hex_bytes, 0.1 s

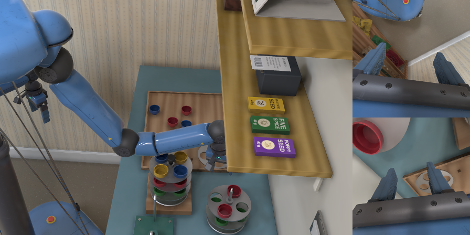R 219 1108 1002, 17 98 14, -94 11 33, 59. L -551 1179 1357, 1 100 0, -70 0 72, 94. Base. Camera 2085, 3 65 76, 100 -5 0

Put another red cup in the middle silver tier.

7198C38447F081C7135E4800800800800800800000800800800
